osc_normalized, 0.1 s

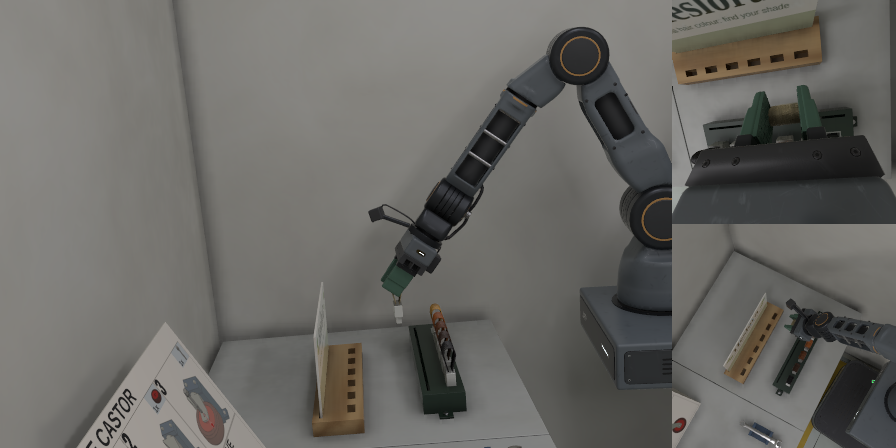R 540 -10 168, 62 7 -78, 11 -99 0, 30. Camera 451 1373 602, 13 -97 -22, -99 -11 -10

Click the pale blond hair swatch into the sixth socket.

[-0.059, -0.120, -0.006, 0.004, -0.002, -0.009, 1.00]
